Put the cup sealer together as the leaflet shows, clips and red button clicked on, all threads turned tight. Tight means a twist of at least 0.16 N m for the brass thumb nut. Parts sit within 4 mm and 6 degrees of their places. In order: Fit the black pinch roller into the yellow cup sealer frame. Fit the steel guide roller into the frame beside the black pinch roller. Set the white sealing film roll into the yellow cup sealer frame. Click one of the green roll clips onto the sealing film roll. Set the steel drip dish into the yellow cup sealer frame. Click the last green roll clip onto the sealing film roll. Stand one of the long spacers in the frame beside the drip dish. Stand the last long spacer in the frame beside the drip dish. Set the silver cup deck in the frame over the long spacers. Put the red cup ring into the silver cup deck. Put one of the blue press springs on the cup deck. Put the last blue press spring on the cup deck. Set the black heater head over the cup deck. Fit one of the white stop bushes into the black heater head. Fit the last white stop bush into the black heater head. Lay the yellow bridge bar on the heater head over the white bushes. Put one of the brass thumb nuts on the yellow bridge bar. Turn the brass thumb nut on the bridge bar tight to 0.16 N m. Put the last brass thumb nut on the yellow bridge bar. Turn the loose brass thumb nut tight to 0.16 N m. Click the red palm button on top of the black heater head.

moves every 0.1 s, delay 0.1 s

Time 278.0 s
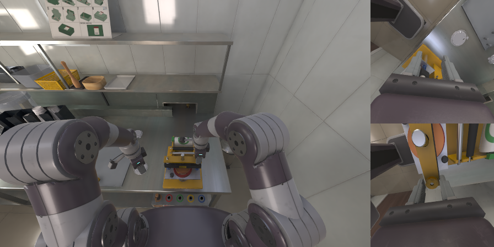C544 R517654340500600501492499600038e535550291 L443650324500600500444501583050e450541278

R501500499500443500500
R501500499500443500500
R500499499500443500500
R500499499501443500500
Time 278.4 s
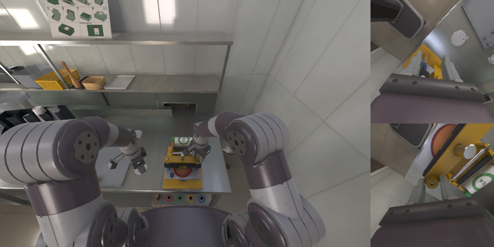C544 R517654340499600501420499560038e535550291 L443650324500600500444501583050e450541278

R500499499501443500500
R501499499500444500500
R501500499500443500500
R500500499501443500500
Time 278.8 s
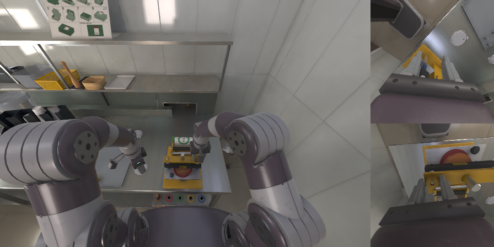C544 R517654340499600501402499480038e535550291 L443650324500600500444501583050e450541278

R500499499501443499500
R501499499500443499500
R501499499500443500500
R500499499500443500500
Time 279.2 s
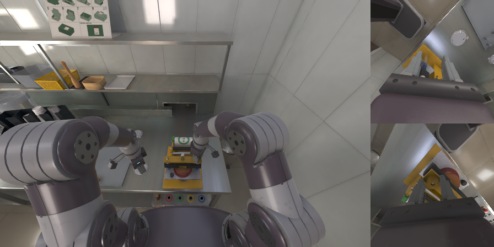C544 R517654340500600501450500413038e535550291 L443650324500600500444501583050e450541278

R500499499501443500500
R500500499501443500500
R501500499501444500500
R501499499500443500500
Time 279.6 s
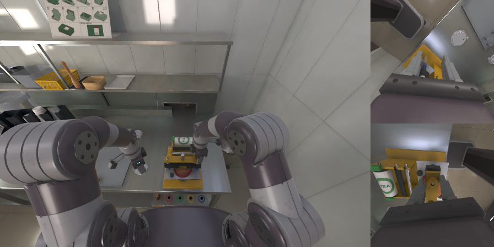C544 R517654340499600501532501405038e535550291 L443650324500600500444501583050e450541278

R501499499500443500500
R500499499501444500462
R500499499501458500500
R500499498500480500500
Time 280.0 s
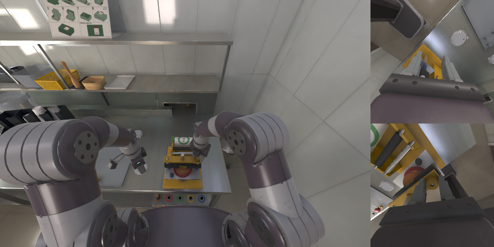C544 R517654340499600501592501460029e535550291 L443650324500600500444501583050e450541278

hold
hold
R501499498500515500500
R501499498500538500500
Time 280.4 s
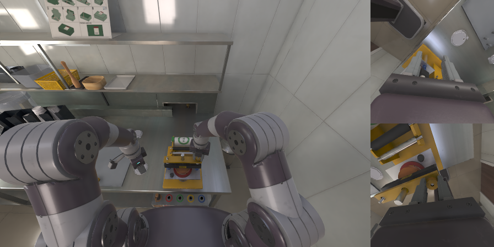C544 R517654340499600501597501477029e535550291 L443650324500600500444501583050e450541278

R500499498500552500500
R500499499500556500500
R500499499500556500500
R500499499500558500500
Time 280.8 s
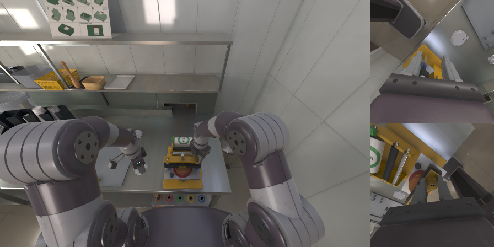C544 R517654340499600501563501422029e535550291 L443650324500600500444501583050e449541278

R500499499500557501500
R499499500500557501500
R499499500499557501500
R499500500499557501500
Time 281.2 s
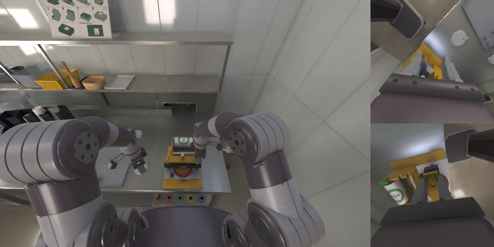C544 R517654340500600501483501402029e535550291 L443650325500600500444500583050e450542278

R499500501499557501500
R500499501500557500500
R500499501500557500500
R500499501500557501500
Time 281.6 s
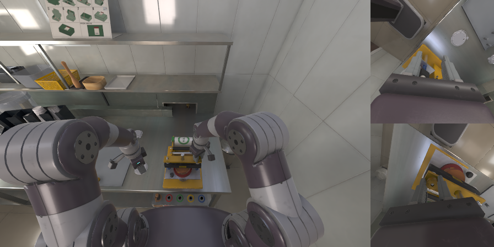C544 R517654340500600501415500448029e535550292 L443650325500600500444500583050e450542278

R500499502500558501500
R501500502500557501500
R501500502500557501500
R501500502500557500500
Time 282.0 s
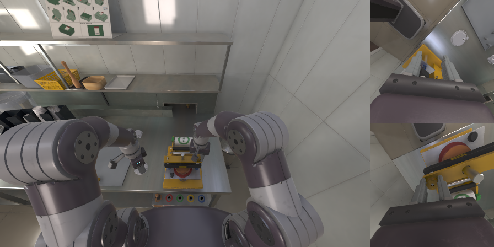C544 R517654340500600500404499529029e535550292 L444650325500600500444500583050e450542278

R502500501500556500500
R502500501500556500500
R502500501500557500500
R502500501500557500500
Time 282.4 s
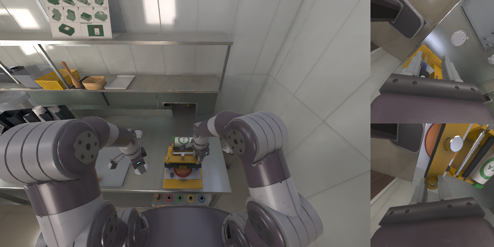C544 R517654340499600500458499591029e535550292 L444650325500600500444501583050e450542278

R503500500500557500500
R503500500500556500500
R503500500500557500500
R502500499499557500500
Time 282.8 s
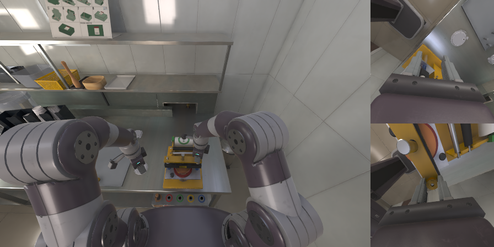C544 R517654340499600501539499592029e535550292 L444650324500600500444501583050e450541278

R502500499499542500500
R502500499500520500500
hold
hold
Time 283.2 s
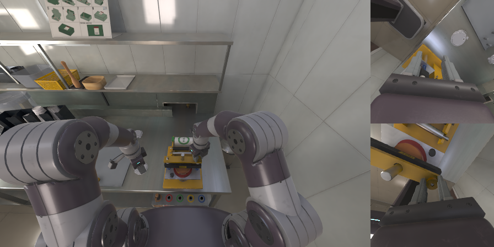C544 R517654340500600501584500554029e535550292 L444650324500600500444501583050e450542278

R502499499500500500510
hold
hold
hold
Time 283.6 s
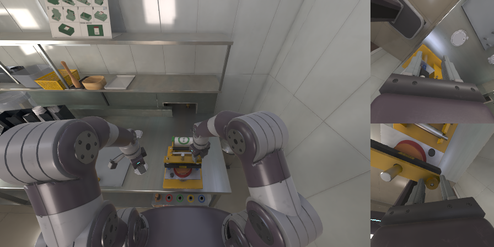C544 R517654340500600501585500553039e535550292 L444650324500600500444501583050e450542278

hold
R500500499500484500500
R500500499500460500500
R500499499500445500500
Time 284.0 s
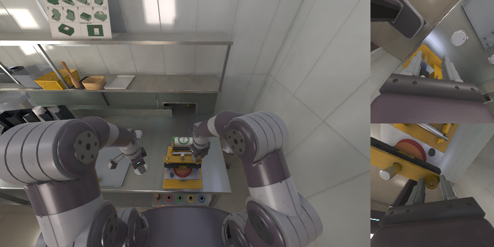C544 R517654340500600501580500561039e535550292 L443650324500600500444501583050e450541278

R501499499500441500500
R501499499500440500500
R500499499501441500500
R500499499501441501500
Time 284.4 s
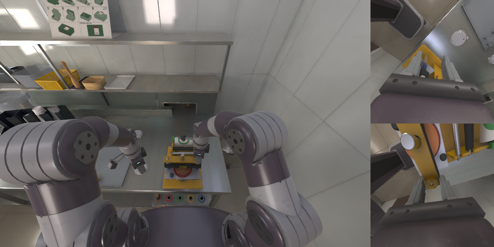C544 R517654340500600501508499600039e535550292 L443650324500600500444501583050e450541278

R500500499500440500500
R501500499500440500500
R501499499500440500500
R501499499500440500500
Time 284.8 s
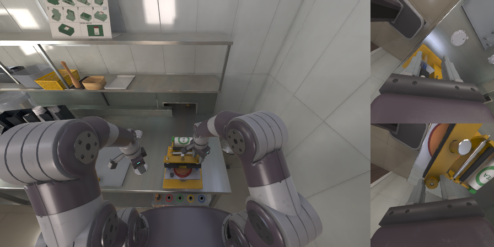C544 R517654340499600501428499569039e535550292 L443650324500600500444501583050e450541278

R500499499501440500500
R500499499501441500500
R500499499501440500500
R501500499500441499500
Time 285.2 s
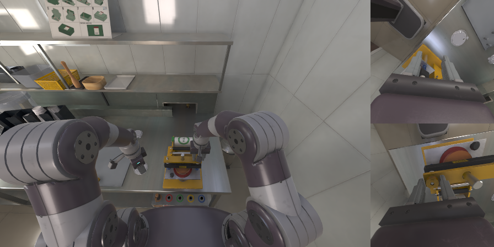C544 R517654340499600501401499487039e535550292 L443650324500600500444501583050e450541278

R501500499500441499500
R500499499501440500500
R500499499501440500500
R501499499500440500500
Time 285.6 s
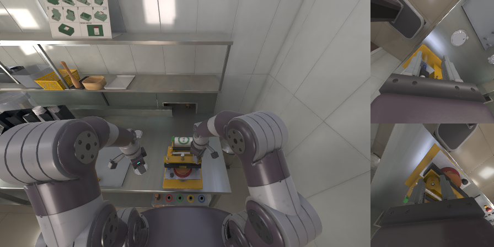C544 R517654340499600501447500415039e535550292 L443650324500600500444501583050e450541278

R501499499500441500500
R500499499501440500500
R500499499501440500500
R500499499501441500500
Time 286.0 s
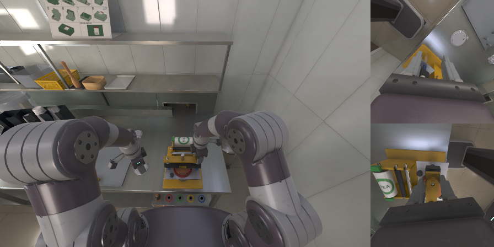C544 R517654340499600501532501405039e535550292 L443650324500600500444501583050e450541278

R501500499501440500500
R501500499501441500500
R501499499500441500461
R500499499500456500500
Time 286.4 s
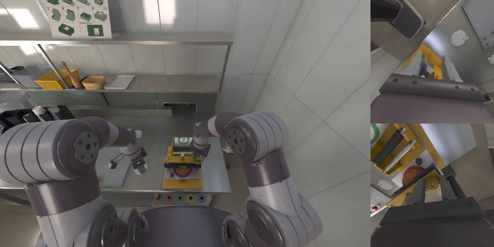C544 R517654340499600501594501465039e535550292 L443650324500600500444501583050e450541278

R500499499501479500500
hold
hold
R501499498500516500500
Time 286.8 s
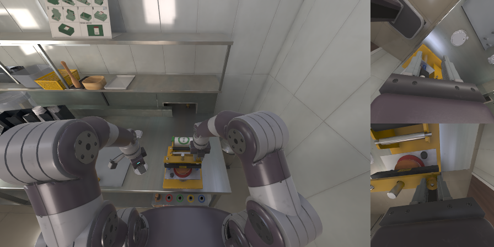C544 R517654340499600501600501505027e535550292 L444650324500600500444501583050e450541278

R501499498500540500500
R501499498500555500500
R501499499499559500500
R500499499499560500500
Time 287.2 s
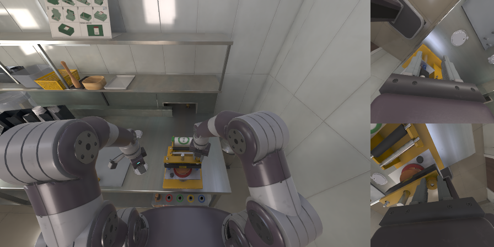C544 R517654340499600501590501457027e535549291 L443650324500600500444501583050e450541278

R500499499499560500500
R500499499499559500500
R500499499499560500500
R500499500499561501500
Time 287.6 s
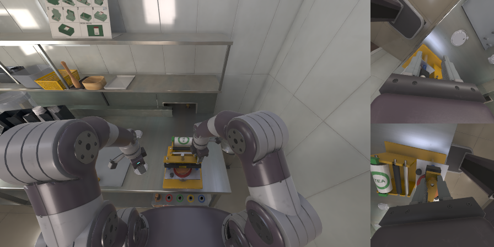C544 R517654340500600501525501403027e534550292 L443650325500600500444500583050e449541278

R499499500499560501500
R499499500499560501500
R500499501499559501500
R500499501499560501500
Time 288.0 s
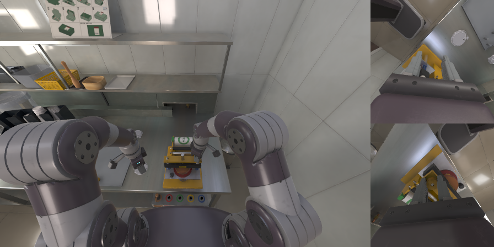C544 R517654340500600501440501420027e534549292 L443650325500600500444500583050e449541278

R500499501500560501500
R500499501500560501500
R500499501500560501500
R501499502500560501500
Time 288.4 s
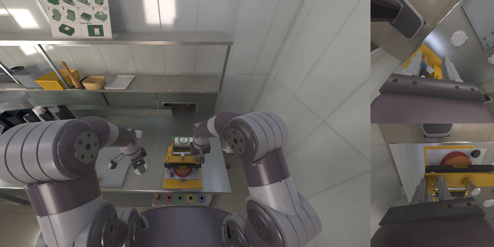C544 R517654340500600501400500496027e535549292 L444650325500600500444500583050e450541278

R501499502500559501500
R501499501500560501500
R502499501500560501500
R502499501500560501500
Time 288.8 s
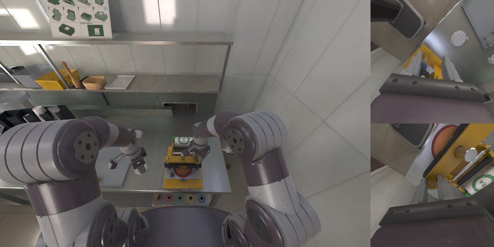C544 R517654340500600501434500575027e535550292 L444650325500600500444500583050e450541278

R502499501500560501500
R502499501500560501500
R502499500500560500500
R502499500500559500500
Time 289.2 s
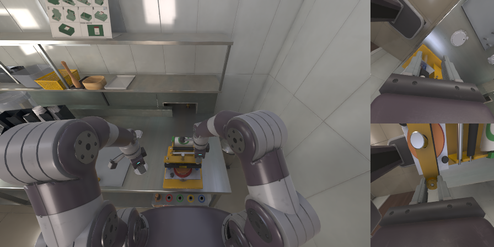C544 R517654340499600500517500599027e535550292 L444650325500600500444501583050e450541278

R502499499500559500500
R502499499500544500500
R502499499500521500500
hold
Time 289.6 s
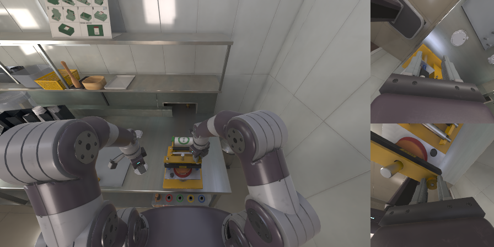C544 R517654340499600501582500557027e535549292 L444650324500600500444501583050e450541278

R502499499500501500500
hold
R502499499500499500511
R502499499500499500500
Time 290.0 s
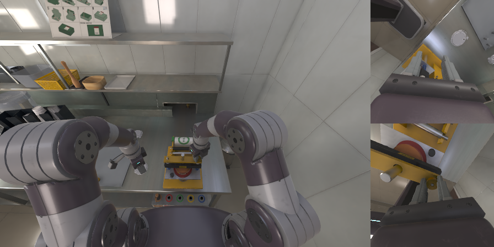C544 R517654340499600501585500552027e535549292 L444650324500600500444501583050e450541278

hold
R500500498500485500500
R500500498500462500500
R500500499500448500500
